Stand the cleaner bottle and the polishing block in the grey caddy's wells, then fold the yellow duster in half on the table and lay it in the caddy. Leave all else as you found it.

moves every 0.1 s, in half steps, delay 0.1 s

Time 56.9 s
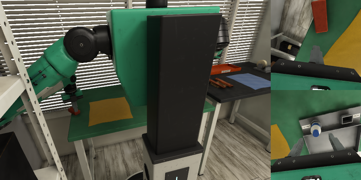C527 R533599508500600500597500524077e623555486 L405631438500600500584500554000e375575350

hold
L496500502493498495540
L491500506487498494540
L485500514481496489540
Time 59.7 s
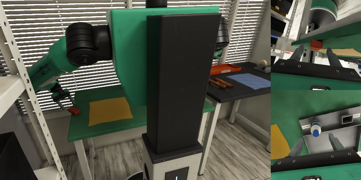C527 R533599508500600500597500524077e623555486 L385640460562562452562500579068e373569404

L525520481
L515510489
hold
hold
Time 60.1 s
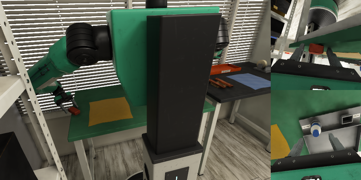C527 R533599508500600500597500524077e623555486 L388643458562562452562500579068e373570401

L501498498500498500460
L501498498500500500460
L501498498500500500460
L503498500500500500460
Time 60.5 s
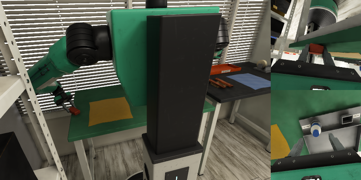C527 R533599508500600500597500524077e623555486 L388643458562562452561500579039e373570401

hold
hold
L505476496500504503500
L509452497501510506500
L517436497499520512500
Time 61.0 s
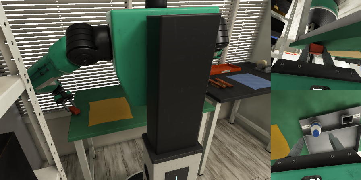C527 R533599508500600500597500524077e623555486 L389640458560563451563501578038e372570401

L526430498499528516500e485462511
L530436502502530518500e483450520
L533446501503530519500e486448524
L538452502506530519500e491458523
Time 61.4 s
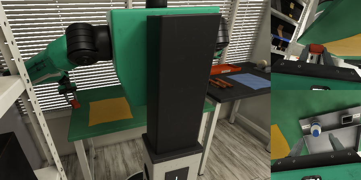C527 R533599508500600500597500524077e623555486 L395626458537571440579511561038e367558402

L539454503509530519500e494462525
L544458504512528518500e497462529
L550462505513528519500e500466532
L553468508516528519500e505480531
